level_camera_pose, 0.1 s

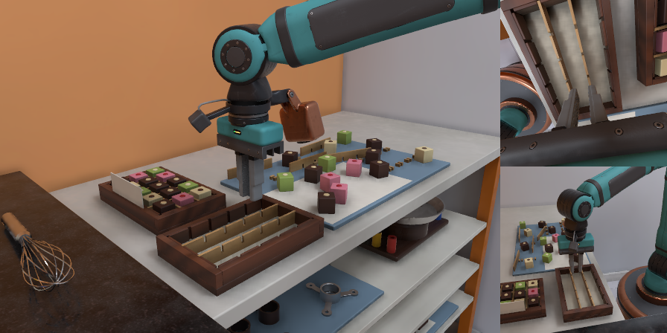R -7 282 667, 0 100 0, -67 0 74, 16. Camera 371, -1 34 94, 100 3 0
R498571417500600500433500574016

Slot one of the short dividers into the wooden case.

R498569435500600500435500576016
